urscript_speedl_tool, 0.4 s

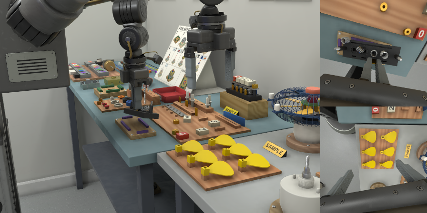R 115 201 897, 0 100 1, 82 0 58, 110. L -83 329 1151, -1 100 2, 39 2 -92, 11. Base. Camera 1274, -1 28 96, 100 3 0

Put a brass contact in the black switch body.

speedl(in_tool([0.002, 0.003, -0.001, 0.00, 0.00, 0.00]), a=5) # right
rq_move(0) # right
speedl(in_tool([0.234, -0.043, -0.011, -0.01, 0.00, -0.26]), a=5) # left
rq_move(204) # left
set_base([0.000, 0.000, 0.004])
